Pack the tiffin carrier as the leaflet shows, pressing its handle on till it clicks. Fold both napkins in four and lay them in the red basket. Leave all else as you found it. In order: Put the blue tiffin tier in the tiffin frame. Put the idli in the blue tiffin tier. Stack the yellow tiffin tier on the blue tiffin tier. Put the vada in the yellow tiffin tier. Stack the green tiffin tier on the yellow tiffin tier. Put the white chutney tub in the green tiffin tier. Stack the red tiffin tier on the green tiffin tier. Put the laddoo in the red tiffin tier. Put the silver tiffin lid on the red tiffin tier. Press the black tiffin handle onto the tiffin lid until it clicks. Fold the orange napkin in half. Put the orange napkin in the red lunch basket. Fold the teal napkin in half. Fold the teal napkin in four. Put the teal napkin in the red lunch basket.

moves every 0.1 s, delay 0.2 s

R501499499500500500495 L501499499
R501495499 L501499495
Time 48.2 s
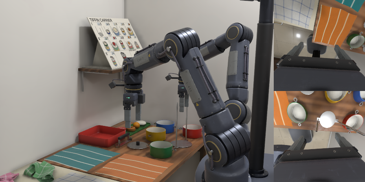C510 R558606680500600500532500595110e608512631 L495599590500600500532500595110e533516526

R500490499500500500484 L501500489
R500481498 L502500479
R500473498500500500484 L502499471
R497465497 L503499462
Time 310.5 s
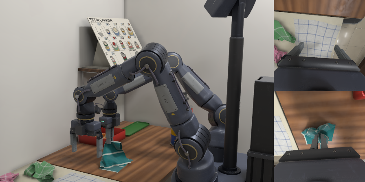C510 R466637635500600500548500588009e536546650 L450624570500600500588500452108e511529536

R492514506
R492514506
R492514505
R493515505
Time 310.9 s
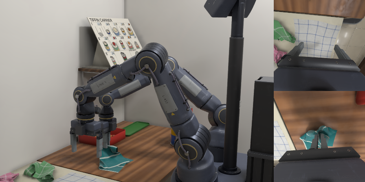C510 R462643638500600500548500588009e532550651 L450624570500600500588500452108e511529536

R493515505
R495514504
R496511503
R498507502
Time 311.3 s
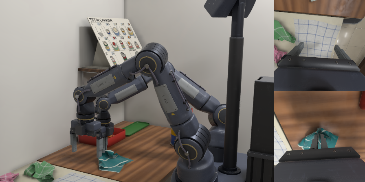C510 R459649639500600500548500588009e528555651 L450624570500600500588500452108e511529536

R498504501
hold
hold
hold
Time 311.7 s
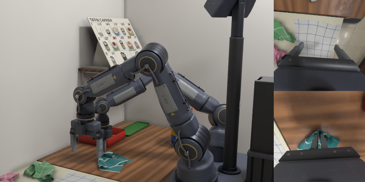C510 R458652640500600500548500588009e527557651 L450624570500600500588500452108e511529536

R502499501500500500521
hold
hold
hold
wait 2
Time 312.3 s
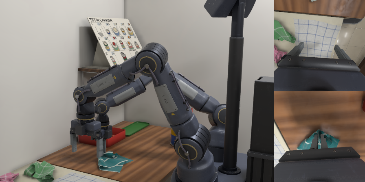C510 R458652640500600500548500588020e527557651 L450624570500600500588500452108e511529536

hold
hold
R501494500 L502500502
R502488500499499500506 L504501505500499500495
R505481501499497500500 L506502508
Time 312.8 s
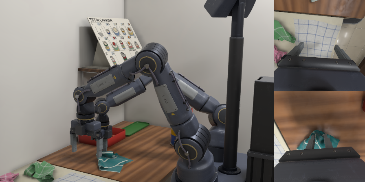C510 R458651640500600500548500588030e527557651 L450625570500600500588500452108e511529536

R510478504500495500500 L508503511500498500488
R512482505500491500500 L510505514500498500500
R511490504500486500500 L511506516500498500482
R511496505500483500500 L511507517500498500500
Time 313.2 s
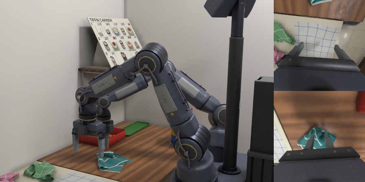C510 R461644641500600500541500591036e531552653 L453626574500600500589500454096e511529538

R512496504500482500500 L511506517500498500493
R513497505500482500500 L511506517500497500500
R513497505500482500500 L511506516500497500493
R514498506500483500500 L511507516
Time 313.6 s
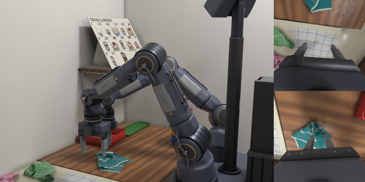C510 R465642643500600500517500598036e535549656 L457629581501600500590499457083e510529541

R514498505500483500500 L510507516500498501494
R515499505500482500500 L511506517500498500500
R515499505500482500500 L511506516500497500493
R514499504500482500500 L511506516
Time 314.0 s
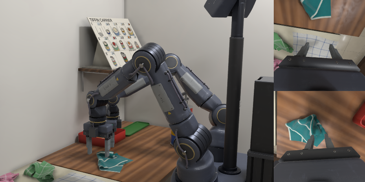C510 R470642645500600500492500600036e538547660 L461632588500600500592500460070e509530544

R513499504500483500500 L510507516500498500493
R513499503500482500500 L510507517501498500500
R512499502500483500500 L510507516501497500495e499501514
R514500501500482500500 L511507516500497500500e499501515
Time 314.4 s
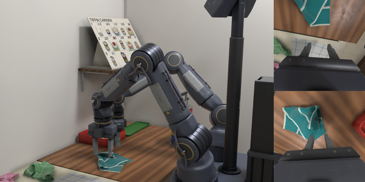C510 R476642647500600500467500595036e542545664 L464635594500600500593500463056e507530548

R515501499500482500500 L511508515500497500495
R515502497500482500500 L511509515500498500500
R515502495500482500500 L511509515500498500494
R513502493500483500500e504500508 L510508515500497501500
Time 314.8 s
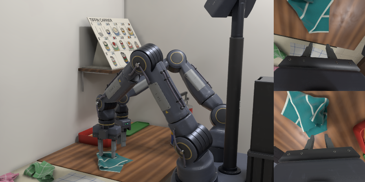C510 R481642646500600500444500583036e545543667 L469639601501600500594499467046e507531553

R512503493500483500500e503501507 L510508514500497501497
R511504492500485500500 L509508513500498500500
R509502493500488500500 L507507510
R506501495500491500500 L505504507500499500500
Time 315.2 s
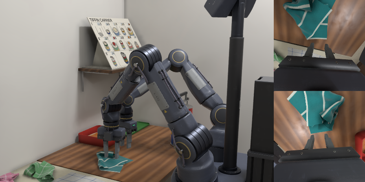C510 R486644644500600500426500567036e547543669 L472643607500600500595500470037e506532559

R504501498500494500500 L504502504
R503500499
hold
L501500500
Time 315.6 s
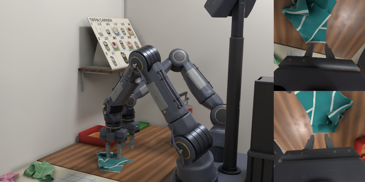C510 R488644642500600500420500560036e548543669 L474644609500600499596500471037e506532561

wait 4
L500499499
hold
hold
hold
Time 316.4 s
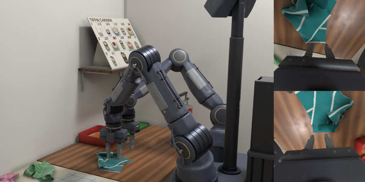C510 R488644642500600500420500560036e548543669 L473644609500600500596500471037e505532561

R501502499 L501502500501499500500
R501505499 L501505499
R501509498 L502509498500498500500
R501512498500501500500 L502512498
R501516498 L502516499500498500500
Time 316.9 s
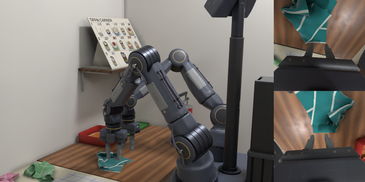C510 R488646642500600500420500560036e547543669 L473646609500600500596500472037e505533561

R500518498500502500500 L502518498500498500500
R500516498 L502516498500498500500
R501513498 L502513498500498500500
R501509499500501500500 L502509499
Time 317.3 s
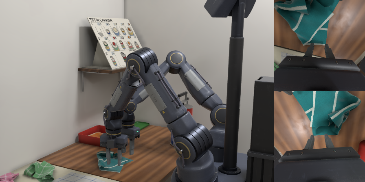C510 R488653641501600500421500562036e543546668 L474652608500600500597500474037e502535565

R501506499 L501506499501499501500
hold
hold
hold
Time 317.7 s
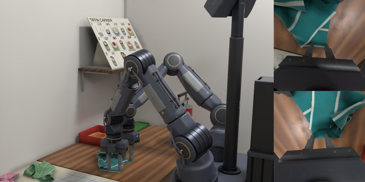C510 R488656641501600500422501563036e541547668 L474656608500600501597500476037e501536566

R501500500 L501500500
R501501500 L501501500
R501503500 L501501500
R501503500 L501501500
R501502500 L501501500
